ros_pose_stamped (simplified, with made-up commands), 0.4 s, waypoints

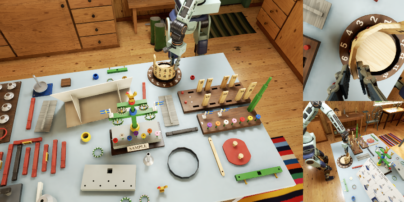R 460 -247 112, 0 0 -100, -79 -61 0, 19. Base. Camera 1403 -585 1108, -57 12 -81, 20 98 0
pose: {position: {x: 0.4603, y: -0.2470, z: 0.1116}, orientation: {x: 0.899, y: -0.439, z: -0.001, w: 0.002}}
gripper: {position: 0.0188}
base: {forward: 0.0000, left: 0.0000, turn_left: 0.000}

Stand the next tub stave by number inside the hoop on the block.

pose: {position: {x: 0.4674, y: -0.2334, z: 0.1651}, orientation: {x: 0.923, y: -0.384, z: 0.000, w: 0.002}}
gripper: {position: 0.0258}
base: {forward: -0.0001, left: 0.0000, turn_left: 0.000}
